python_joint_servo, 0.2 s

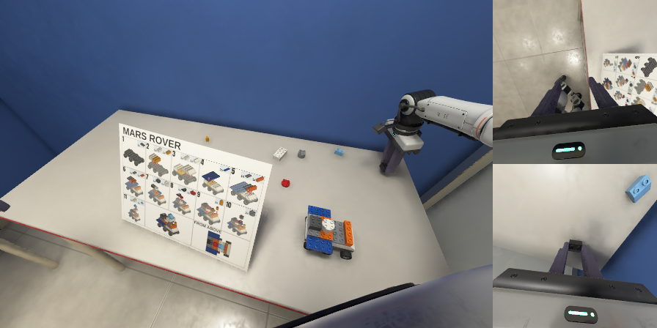R joints 79 59 -100 44 -92 73 95, 475 -649 41, -6 -20 -98, 95 -30 0, 31. L joints 114 71 -88 117 -72 108 -72, 360 330 308, 0 0 -100, 87 -50 0, 70. Torso joints 395. Base. Head -15 47. Camera 147 -21 564, 66 -18 -73, -26 -97 0
right.servo_j([1.372, 1.036, -1.742, 0.770, -1.611, 1.271, 1.661])
right.gripper.move(0.031)
left.servo_j([1.988, 1.246, -1.540, 2.034, -1.248, 1.885, -1.250])
left.gripper.move(0.070)
torso.move(0.395)
base.move(0.000, 0.000, 0.000)
head.move(-0.262, 0.821)

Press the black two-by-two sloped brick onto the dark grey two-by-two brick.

right.servo_j([1.395, 1.048, -1.739, 0.788, -1.620, 1.293, 1.664])
right.gripper.move(0.021)
head.move(-0.260, 0.821)
